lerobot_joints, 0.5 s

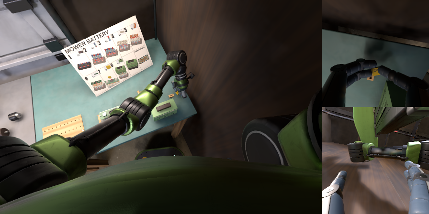R joints 0 -60 99 2 109 0, 0 -228 1157, -13 -2 99, -99 3 -13, 126, tips 0 -75 146, 12 74 147, -12 74 147. L joints -38 35 54 35 -110 64, 481 -163 890, 0 0 -100, -94 -34 0, 6, tips 0 14 129, 12 -6 129, -12 -13 131. Torso joints 696. Base. Head -7 68. Camera 87 -9 1677, 37 -4 -93, -12 -99 0
{"right_j1.pos": 0.1, "right_j2.pos": -59.9, "right_j3.pos": 98.5, "right_j4.pos": 1.8, "right_j5.pos": 108.9, "right_j6.pos": 0.3, "right_grip.pos": 100, "right_thumb_x.pos": 0.0, "right_thumb_y.pos": -74.9, "right_thumb_z.pos": 145.6, "right_index_x.pos": 11.5, "right_index_y.pos": 73.7, "right_index_z.pos": 146.7, "right_middle_x.pos": -11.5, "right_middle_y.pos": 73.7, "right_middle_z.pos": 146.7, "left_j1.pos": -37.5, "left_j2.pos": 35.3, "left_j3.pos": 54.3, "left_j4.pos": 35.2, "left_j5.pos": -109.9, "left_j6.pos": 63.9, "left_grip.pos": 5, "left_thumb_x.pos": 0.0, "left_thumb_y.pos": 13.5, "left_thumb_z.pos": 128.7, "left_index_x.pos": 11.5, "left_index_y.pos": -6.2, "left_index_z.pos": 129.1, "left_middle_x.pos": -11.5, "left_middle_y.pos": -13.3, "left_middle_z.pos": 130.6, "t1.pos": 696.4, "forward.pos": 0.0, "left.pos": 0.0, "turn_left.pos": 0.0, "pan.pos": -6.9, "tilt.pos": 68.2}

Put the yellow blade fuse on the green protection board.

{"right_j1.pos": 0.2, "right_j2.pos": -59.9, "right_j3.pos": 98.5, "right_j4.pos": 1.8, "right_j5.pos": 108.9, "right_j6.pos": 0.3, "right_grip.pos": 100, "right_thumb_x.pos": 0.0, "right_thumb_y.pos": -74.8, "right_thumb_z.pos": 145.6, "right_index_x.pos": 11.5, "right_index_y.pos": 73.6, "right_index_z.pos": 146.8, "right_middle_x.pos": -11.5, "right_middle_y.pos": 73.6, "right_middle_z.pos": 146.8, "left_j1.pos": -31.4, "left_j2.pos": 20.0, "left_j3.pos": 81.3, "left_j4.pos": 41.6, "left_j5.pos": -102.7, "left_j6.pos": 58.8, "left_grip.pos": 2, "left_thumb_x.pos": 0.0, "left_thumb_y.pos": 12.0, "left_thumb_z.pos": 127.0, "left_index_x.pos": 11.5, "left_index_y.pos": -5.9, "left_index_z.pos": 128.9, "left_middle_x.pos": -11.5, "left_middle_y.pos": -9.5, "left_middle_z.pos": 128.7, "t1.pos": 696.4, "forward.pos": 0.1, "left.pos": 0.1, "turn_left.pos": 0.0, "pan.pos": -7.0, "tilt.pos": 68.2}
